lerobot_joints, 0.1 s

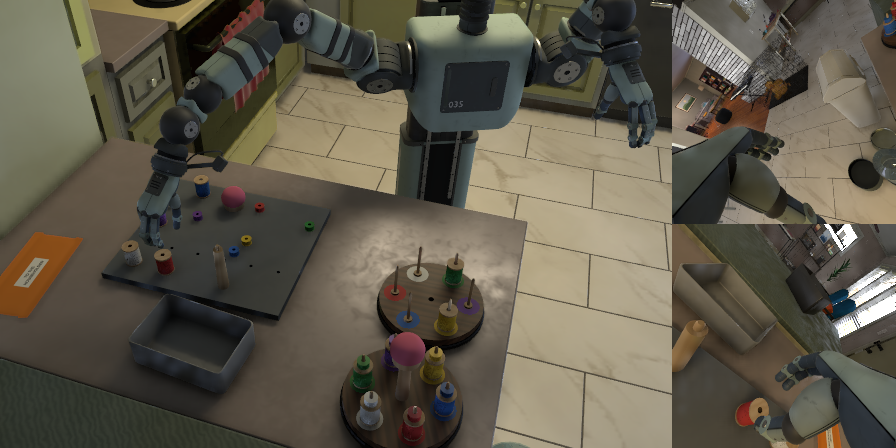R joints 149 39 -39 71 -8 -26 -15, 471 -664 114, 0 0 -100, 83 -56 0, 42, tips 12 12 105, 20 66 105, 5 67 106, -8 34 55. L joints 169 23 49 111 67 -28 2, 446 166 281, 0 0 -100, -96 -29 0, 81, tips 13 10 103, 18 -89 104, 3 -89 105, -11 -90 102. Torso joints 717. Base. Camera 1383 -436 910, -75 7 -66, 9 100 0
{"right_j1.pos": 149.4, "right_j2.pos": 39.1, "right_j3.pos": -39.4, "right_j4.pos": 70.6, "right_j5.pos": -7.8, "right_j6.pos": -26.1, "right_j7.pos": -15.0, "right_grip.pos": 52, "right_thumb_x.pos": 12.5, "right_thumb_y.pos": 11.7, "right_thumb_z.pos": 104.7, "right_index_x.pos": 20.3, "right_index_y.pos": 66.2, "right_index_z.pos": 105.2, "right_middle_x.pos": 4.9, "right_middle_y.pos": 66.8, "right_middle_z.pos": 105.6, "right_ring_x.pos": -8.2, "right_ring_y.pos": 34.0, "right_ring_z.pos": 55.1, "left_j1.pos": 169.3, "left_j2.pos": 22.5, "left_j3.pos": 48.7, "left_j4.pos": 111.3, "left_j5.pos": 66.8, "left_j6.pos": -27.7, "left_j7.pos": 1.6, "left_grip.pos": 100, "left_thumb_x.pos": 12.6, "left_thumb_y.pos": 10.3, "left_thumb_z.pos": 103.3, "left_index_x.pos": 17.7, "left_index_y.pos": -89.0, "left_index_z.pos": 104.3, "left_middle_x.pos": 3.4, "left_middle_y.pos": -89.5, "left_middle_z.pos": 105.3, "left_ring_x.pos": -10.6, "left_ring_y.pos": -90.1, "left_ring_z.pos": 102.1, "t1.pos": 716.9, "forward.pos": 0.0, "left.pos": 0.0, "turn_left.pos": 0.0}

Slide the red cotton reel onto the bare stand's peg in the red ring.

{"right_j1.pos": 145.9, "right_j2.pos": 42.2, "right_j3.pos": -38.3, "right_j4.pos": 67.2, "right_j5.pos": -7.9, "right_j6.pos": -25.4, "right_j7.pos": -14.8, "right_grip.pos": 52, "right_thumb_x.pos": 12.5, "right_thumb_y.pos": 11.5, "right_thumb_z.pos": 104.6, "right_index_x.pos": 20.3, "right_index_y.pos": 66.4, "right_index_z.pos": 105.2, "right_middle_x.pos": 4.9, "right_middle_y.pos": 66.9, "right_middle_z.pos": 105.6, "right_ring_x.pos": -8.2, "right_ring_y.pos": 33.9, "right_ring_z.pos": 54.5, "left_j1.pos": 169.4, "left_j2.pos": 22.7, "left_j3.pos": 48.6, "left_j4.pos": 111.3, "left_j5.pos": 66.8, "left_j6.pos": -27.6, "left_j7.pos": 1.5, "left_grip.pos": 100, "left_thumb_x.pos": 12.6, "left_thumb_y.pos": 10.3, "left_thumb_z.pos": 103.3, "left_index_x.pos": 17.8, "left_index_y.pos": -89.0, "left_index_z.pos": 104.3, "left_middle_x.pos": 3.4, "left_middle_y.pos": -89.5, "left_middle_z.pos": 105.3, "left_ring_x.pos": -10.6, "left_ring_y.pos": -90.1, "left_ring_z.pos": 102.1, "t1.pos": 717.0, "forward.pos": 0.1, "left.pos": 0.0, "turn_left.pos": 0.0}
